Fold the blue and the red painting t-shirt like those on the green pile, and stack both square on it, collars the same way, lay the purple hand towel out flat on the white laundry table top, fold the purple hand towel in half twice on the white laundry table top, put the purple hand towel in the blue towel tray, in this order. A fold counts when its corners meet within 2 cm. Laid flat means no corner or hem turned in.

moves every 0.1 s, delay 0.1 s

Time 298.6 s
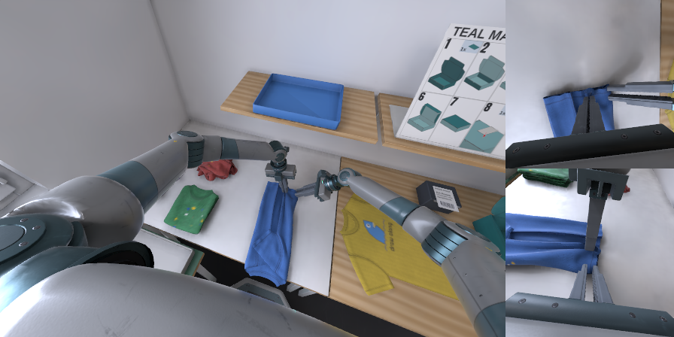C552 R554701365441578520532500595013e619614278 L540700368526596491591472469002e448603346 E518552

hold
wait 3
L499499499500500500510
L498499500500500500514
L495498501
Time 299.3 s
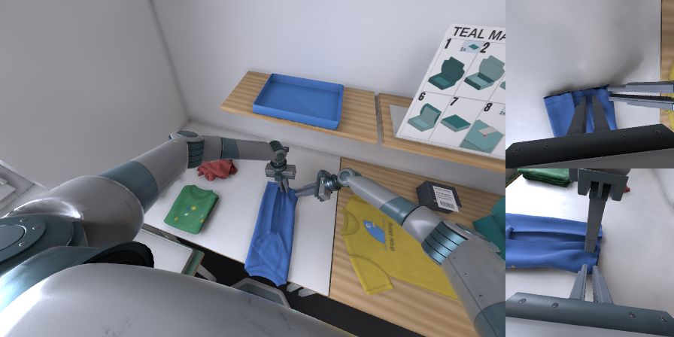C552 R554701365441578520532500595013e619614278 L540700368526596491591472469017e448603346 E518552

L492498502
L490496502
L490493502
L491488502
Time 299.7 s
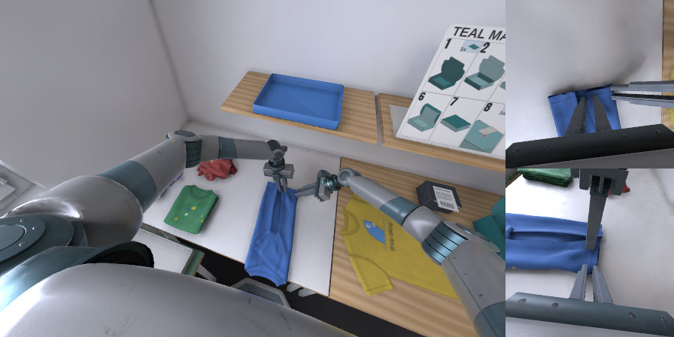C552 R554701365441578520532500595013e619614278 L538699369526596491591472469016e447603346 E518552

L492486502
L495488501
hold
hold
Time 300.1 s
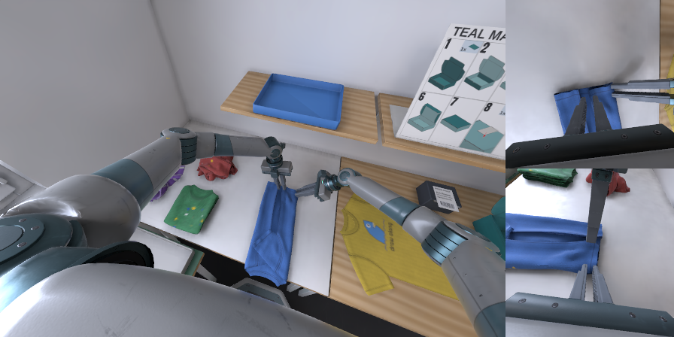C552 R554701365441578520532500595013e619614278 L535696370526596491591472469016e443601347 E518552

hold
R500499498500500499507 L499499499500502500513e502497501
R500497498500500498500 L498499499501504500500
R500496498 L498499499502506500500
R500495498499500498500 L498499499502507499500
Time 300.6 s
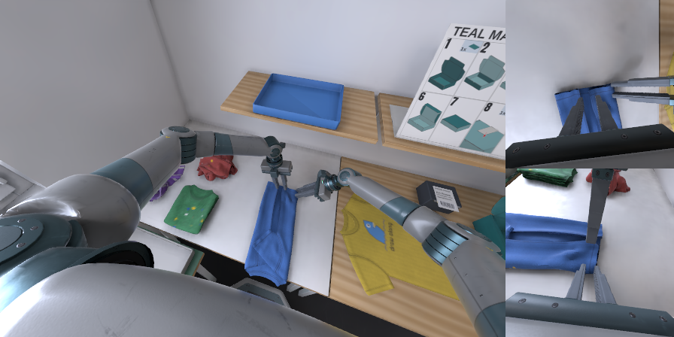C552 R554701365441579520532500595020e620614278 L535695370526596491590472467029e443600348 E518552

R501495497499500497500 L497498500502508499500
R501494498499500497500 L497498500502509499500
R502494498499500497500 L497498500503510500500
R502494498499500496500 L497498500503512500500
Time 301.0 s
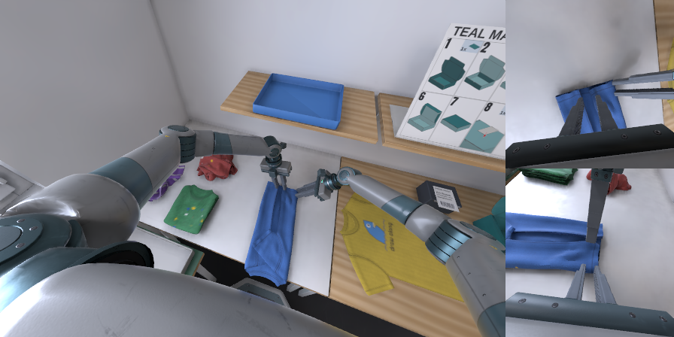C552 R555700365444581519532500595020e621612278 L534695370526596491587473459029e442599348 E518552

R502494497499500496500 L496498500504513499500
R501493497499500496500 L495499500504515499500
R502493498498500495500e500489509 L494499501504517499500
R501493498498499495500e499488511 L495498501504518499500
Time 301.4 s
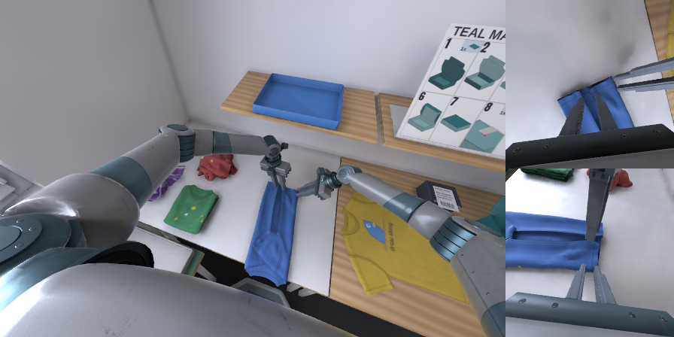C552 R556698364447583518532500595020e622609279 L533695370525596491580474445029e442598348 E518552

R501495498498499494500 L495498501505520499500
R500496498498500494503 L494498501506521499500
R500495498498500493500 L494498501506522499500
R500494498498500493500 L493498501506523499500
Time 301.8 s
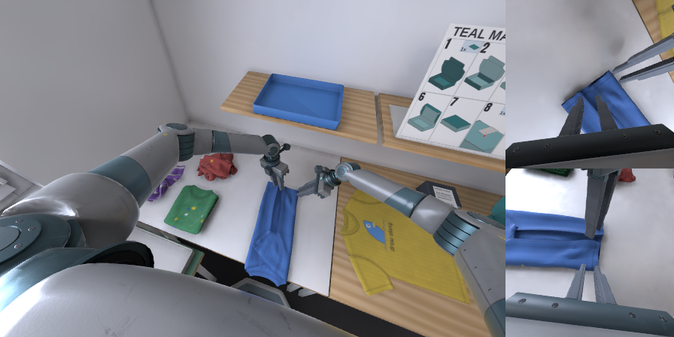C552 R556697364453587516531500595024e623606282 L532695371524597491565477428029e441598348 E518552

R500494498497500493500 L493498501506523499500e502495503
R500494498497500493500 L493498501506524499500
R500496498497500493500 L494498501506524499500
R500496498498500493503 L494498501506524499500
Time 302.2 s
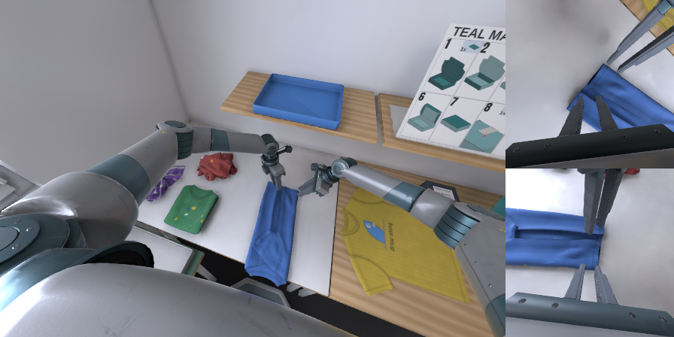C552 R556695364460591513531500595023e622602285 L530695372523597491543482411029e441596349 E518552

R499496498498500493500 L494498502506523499500
R499496498498500493500 L493498502506522499500
R498496499498500494500 L493498501506521499500
R499497500498500494500 L494498501505520499500
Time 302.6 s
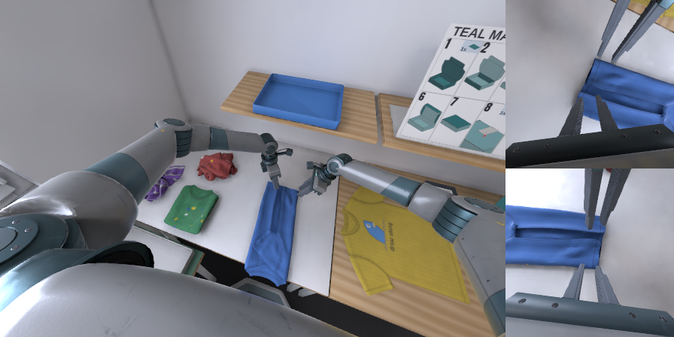C552 R556694363467594511532500595026e621600288 L528694373522597492517488402029e440595350 E518552

R498498499498500494500 L495498501505518499500
R498498499498500495503 L496499500504517500500
R498498499499500495500 L496499500504515500500
R499498499499500496500 L497499500503514500500e502496501
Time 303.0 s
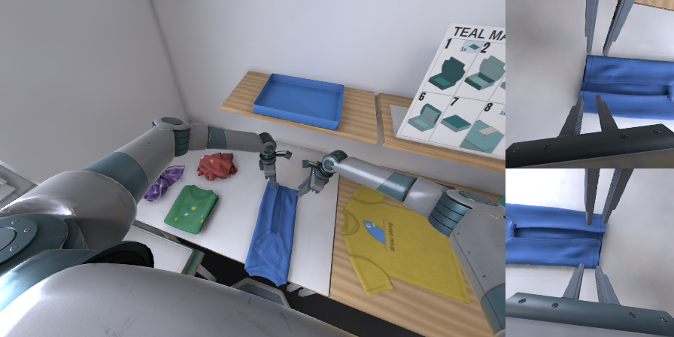C552 R556694363473596509532500595029e618598291 L526694373521598493495494400029e439594350 E518552

R499498499499500496500 L497498500503512499500
R499499499499500497500 L497498500503511499500
R498499499499500497500 L497498500503509499500
R498499499499500498500 L497498500502508500500
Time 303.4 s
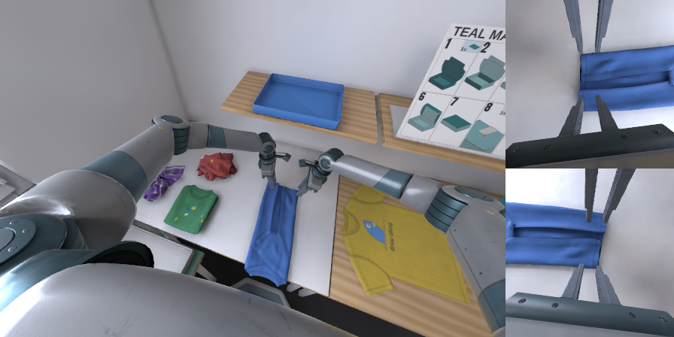C552 R555693363478597508532500595029e617597293 L525694373520598493479497402029e438593351 E518552

R498499499499500498500 L498499500502507500500
R499499499 L498499500502506500500
L499499499501504500500
R500499499500500499500
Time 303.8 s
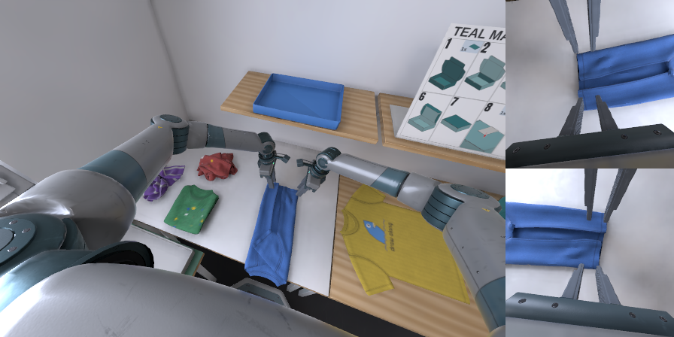C552 R555693363480598507532500595029e615597294 L524694374520598494471500404029e438592351 E518552

L499499499500501500500
L500499499
hold
hold
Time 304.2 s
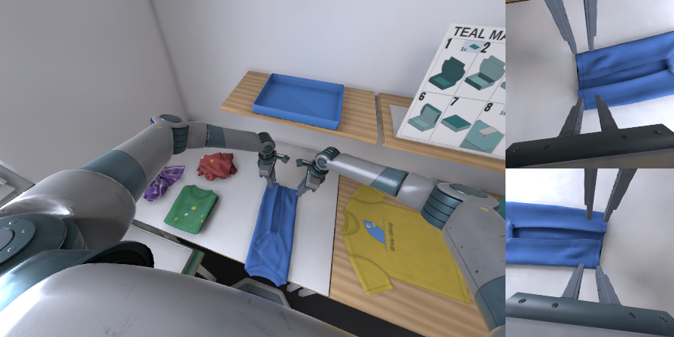C552 R555694363481598507532500595029e615597294 L524694374520598493469500405029e438592351 E518552

hold
R497499500
R495500501500500499500 L501500499501500501500
R492501502499500498500 L501502499501500502500
R490503503499500497500 L502504500501500503500
R489506504499500496500 L502506500501500504500
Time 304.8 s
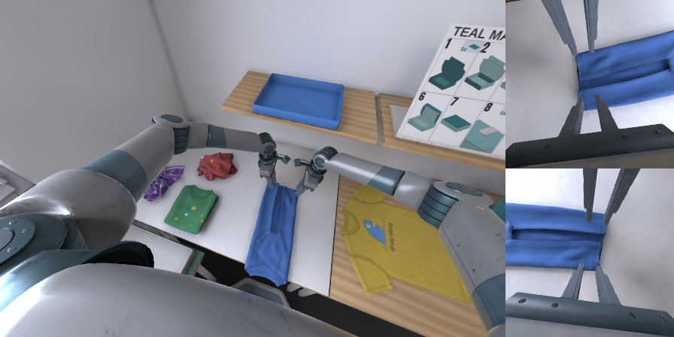C552 R553694364482598506531500595029e613597295 L524694374519598494469500405029e439592351 E518552

R489508504499500496500 L502508500502500505500
R491510502499500496500 L501510499502500505500
R495511500499500496500 L500511499502500504500
R498512499499500497500 L500511498501500503500
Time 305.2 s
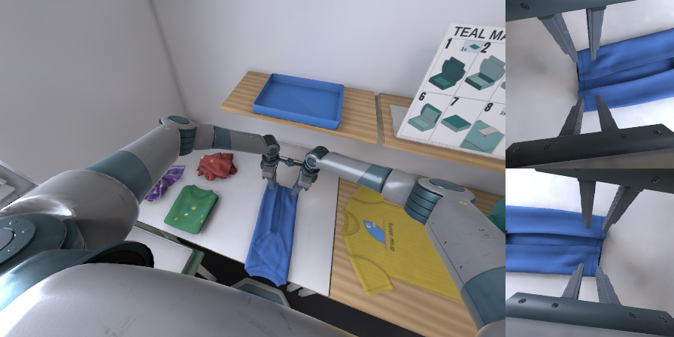C552 R550697366486599505531500595029e607598299 L525697374513599496469500405029e443593350 E518552

R500511499 L500510499
R499509499 L500508499
R499507499 L500507499
R500504499500500500497 L500504499500500500497
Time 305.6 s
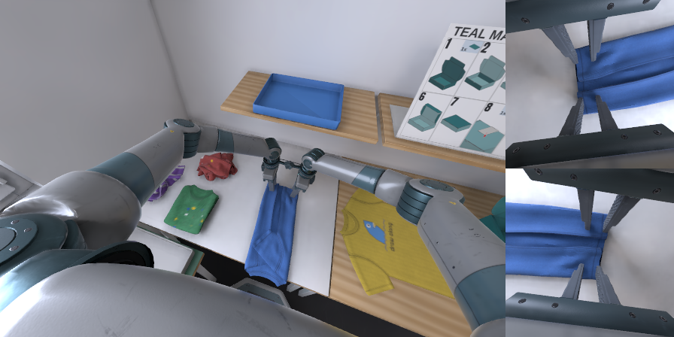C552 R550701366488599504531500595029e604600300 L525701374511599496469500405029e446595350 E518552

R500501499500500500509 L500502499500500500496
L500500499500500500490
hold
L499499499500500500510
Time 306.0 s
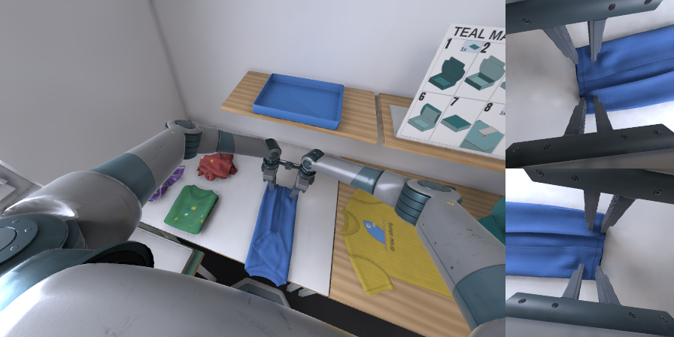C552 R550702366488599504531500595028e603601300 L525702374511599496469500405018e447596349 E518552

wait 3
R500500499 L500500499
hold
R500501499 L500501499
R500501499 L500501499
R500502498500500500495 L500502498500500500495
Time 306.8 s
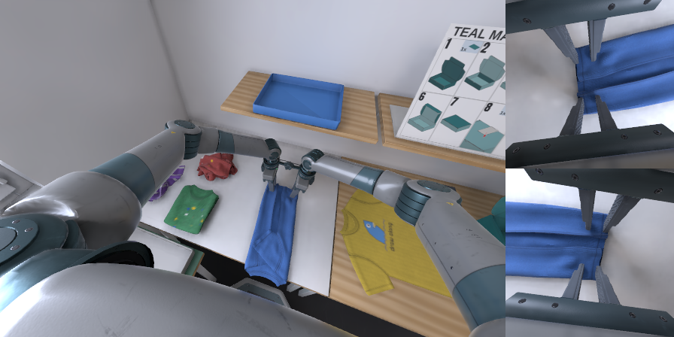C552 R550702366488599504531500595028e603601300 L525702374512599496469500405028e446596349 E518552

R500502497 L499501497
R499501495500500500492 L498501495500500500494
R498502493 L497502493
R498502492500500500495 L497502492500500500494
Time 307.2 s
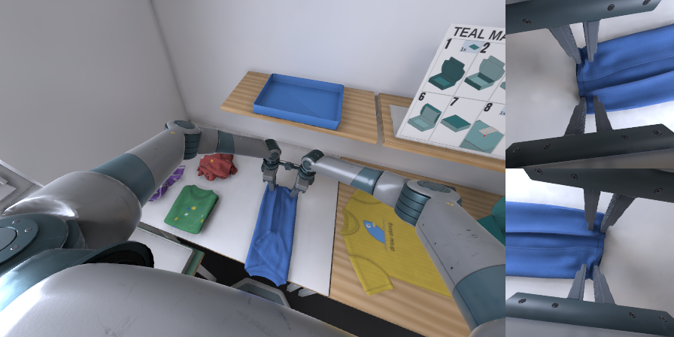C552 R549702365488599504531500595017e603601300 L525702374512599496469500405017e446596349 E518552

R498502491 L497502491
R498502491500500500496 L497502491500500500496
R497502491 L498502491
R497502492500500500495 L497502492500500500495
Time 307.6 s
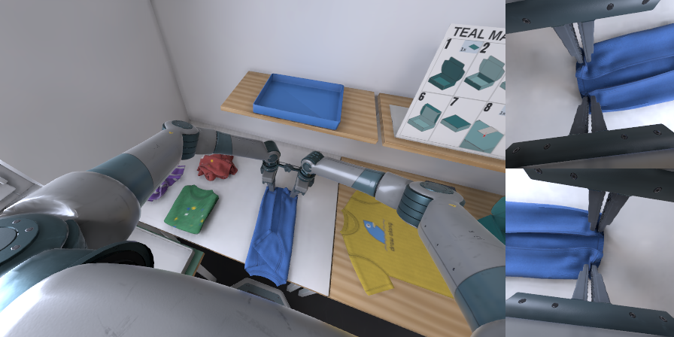C552 R549702363488599504532500595008e605601299 L524702372512599497469501405007e445596350 E518552

R497502491 L497502492
R498502491 L497502492
hold
R499503495
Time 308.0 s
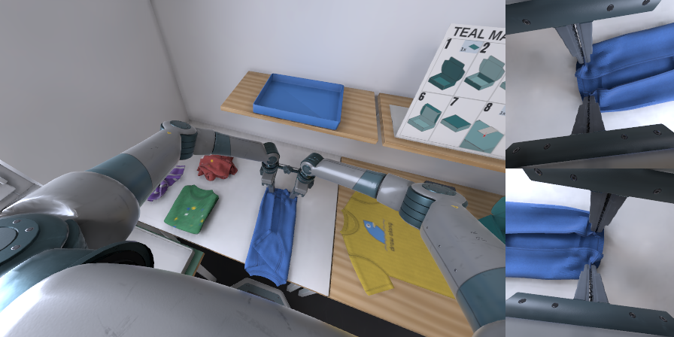C552 R548702361489599505532499595004e606601298 L524702370512599497469501405002e443596349 E518552

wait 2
R499498496 L498498496
R499494494500500500500 L498493494501500500500
R499491493501500499500 L498490493
R499489493502500499500 L498488494502500500500
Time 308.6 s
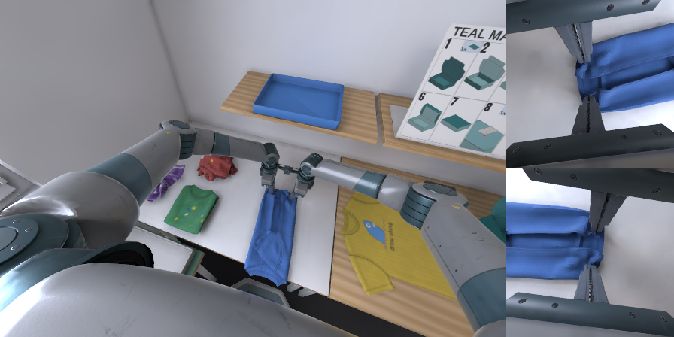C552 R548702360488599504532499595003e606601297 L523702369512599497469501405002e442596349 E518552

R498488494502500499500 L498488493502501500500
R497488493502500500500 L498488493502501499500
R497488493503500499500 L498488493502500499500
R498488492503500499500 L498488492502500499500
